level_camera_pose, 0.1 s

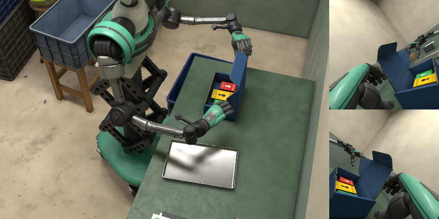R 208 1436 1174, 50 69 52, 52 -72 46, 51, tips 15 14 124, 21 81 125, 4 79 125, -12 80 122, -28 82 109. L 323 1431 1511, 9 68 -73, -15 73 67, 50, tips 15 -15 125, 22 -81 125, 4 -80 126, -12 -80 121, -27 -82 109. Base. Camera 2409, -2 77 64, 100 3 0
R552859543550569552552428546051t500500500i500500500m500500500r500500500l500500500 L581858628509568427485573567050t500500500i500500500m500500500r500500500l500500500 B500500500

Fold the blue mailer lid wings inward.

R559854543530575559571441539050i500498500m500499500 L586853624489574434466560572050i500501500
